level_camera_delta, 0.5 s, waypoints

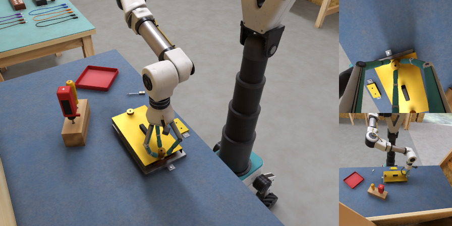R -29 738 641, 0 100 0, -96 0 29, 34, tips 0 -23 200, 20 12 200, -20 12 199. Base. Camera 808, 0 67 75, 100 0 0

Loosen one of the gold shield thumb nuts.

R500500500500487501476t500506500i491495500m506497500 B500500500
